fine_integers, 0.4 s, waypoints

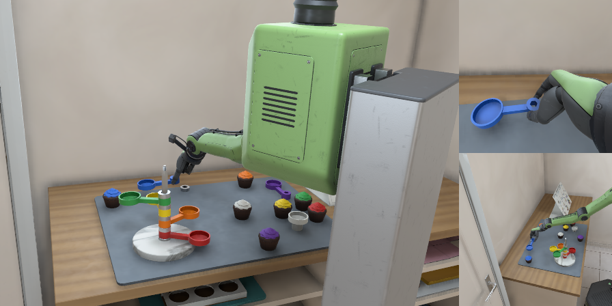R 691 -399 67, 36 23 -91, 53 -85 0, 14, tips 15 26 124, 16 66 125, 6 44 65, -10 41 57. Base. Camera -273 657 671, 55 -77 -34, -80 -59 5
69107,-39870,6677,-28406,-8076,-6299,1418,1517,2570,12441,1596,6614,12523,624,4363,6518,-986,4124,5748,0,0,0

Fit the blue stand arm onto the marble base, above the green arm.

68804,-39163,7187,-28362,-8331,-6111,43,1719,4818,11760,1854,4594,11864,624,4464,6267,-987,4261,5564,1,0,0
